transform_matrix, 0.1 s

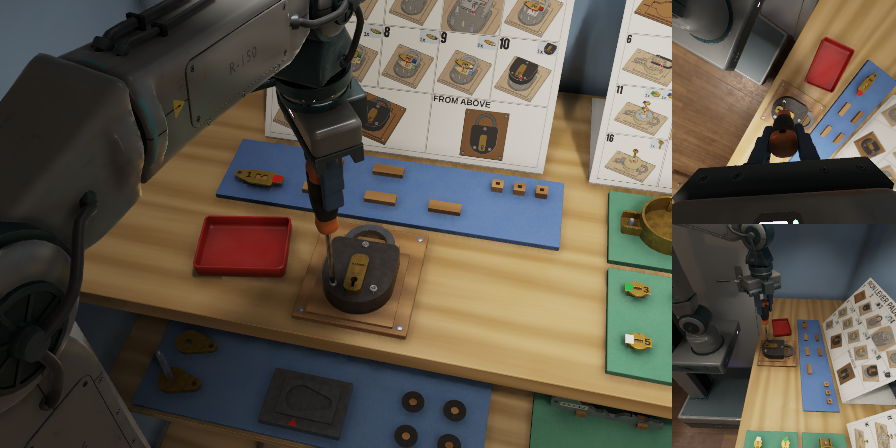R 392 -89 1063, 1 -1 -100, 81 59 0, 31. Camera -93 -257 1584, 63 21 -75, 25 -97 -6
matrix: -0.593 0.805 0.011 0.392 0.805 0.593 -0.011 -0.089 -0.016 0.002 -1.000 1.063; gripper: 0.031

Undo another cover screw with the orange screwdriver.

matrix: -0.932 0.363 0.002 0.392 0.363 0.932 -0.005 -0.086 -0.004 -0.004 -1.000 1.060; gripper: 0.000
